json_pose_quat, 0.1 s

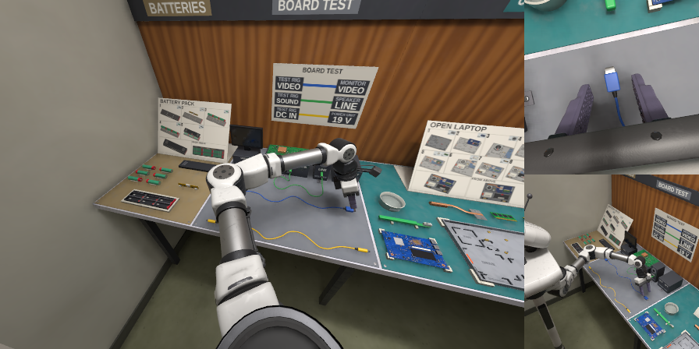R 754 -213 63, -1 -42 -91, -100 -1 1, 48. Base. Camera 252 19 558, 74 17 -65, 22 -98 0
{"arm": {"position": [0.754, -0.213, 0.063], "rotation": [0.155, 0.694, -0.687, 0.149], "gripper": 0.048}, "base": [0.000, 0.000, 0.000]}

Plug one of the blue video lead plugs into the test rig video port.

{"arm": {"position": [0.757, -0.214, 0.038], "rotation": [0.155, 0.695, -0.686, 0.149], "gripper": 0.036}}
